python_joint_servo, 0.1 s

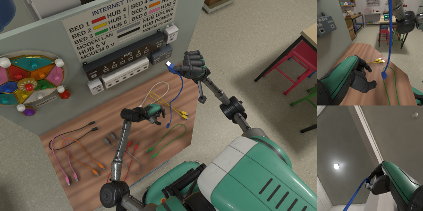R joints 69 24 -29 106 6 25 58, 462 -4 595, 27 89 37, -41 -24 88, 1, tips 14 36 124, 16 58 126, 7 45 63, -11 43 56, -22 42 51. L joints 62 29 -46 95 91 -78 -1, 464 -16 118, -46 -26 -85, -48 88 -1, 17, tips 15 -24 124, 15 -69 125, 6 -44 75, -10 -40 66, -21 -39 59. Torso joints 192. Base. Camera 237 261 1099, 28 -29 -92, -55 -83 9
right.servo_j([1.200, 0.417, -0.507, 1.855, 0.101, 0.431, 1.010])
right.gripper.move(0.001)
right.move_thumb(0.014, 0.036, 0.124)
right.move_index(0.016, 0.058, 0.126)
right.move_middle(0.007, 0.045, 0.063)
right.move_ring(-0.011, 0.043, 0.056)
right.move_little(-0.022, 0.042, 0.051)
left.servo_j([1.074, 0.505, -0.811, 1.666, 1.593, -1.361, -0.019])
left.gripper.move(0.017)
left.move_thumb(0.015, -0.024, 0.124)
left.move_index(0.015, -0.069, 0.125)
left.move_middle(0.006, -0.044, 0.075)
left.move_ring(-0.010, -0.040, 0.066)
left.move_little(-0.021, -0.039, 0.059)
torso.move(0.192)
base.move(0.000, 0.000, 0.000)

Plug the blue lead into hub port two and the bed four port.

right.servo_j([1.200, 0.418, -0.507, 1.854, 0.101, 0.432, 1.010])
right.gripper.move(0.000)
right.move_thumb(0.017, 0.051, 0.119)
right.move_index(0.018, 0.043, 0.121)
right.move_ring(-0.011, 0.044, 0.055)
right.move_little(-0.021, 0.041, 0.051)
left.servo_j([1.071, 0.492, -0.822, 1.678, 1.604, -1.380, 0.002])
